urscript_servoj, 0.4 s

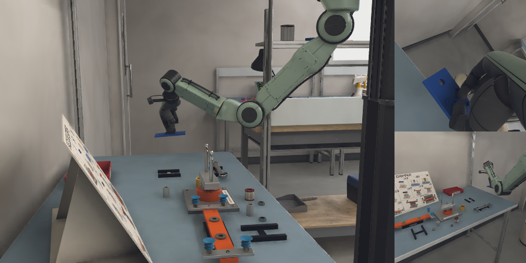R joints 14 37 80 -36 -98 37, 686 -265 103, -19 -9 -98, 40 -91 0, 1, tips 23 41 129, 25 67 131, 8 54 76, -14 51 68. Torso joints 657. Base. Camera 425 1383 389, 9 -98 -17, -100 -9 -1
servoj([0.2359, 0.6501, 1.3895, -0.6276, -1.7130, 0.6529])
rq_move(254)
set_thumb([0.023, 0.041, 0.129])
set_index([0.025, 0.067, 0.131])
set_middle([0.008, 0.054, 0.076])
set_ring([-0.014, 0.051, 0.068])
set_torso([0.657])
set_base([0.000, 0.000, 0.0000])

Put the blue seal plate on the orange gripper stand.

servoj([0.2359, 0.6427, 1.3818, -0.6262, -1.7008, 0.6619])
rq_move(255)
set_thumb([0.023, 0.048, 0.126])
set_index([0.025, 0.061, 0.128])
set_ring([-0.014, 0.052, 0.067])
set_torso([0.702])
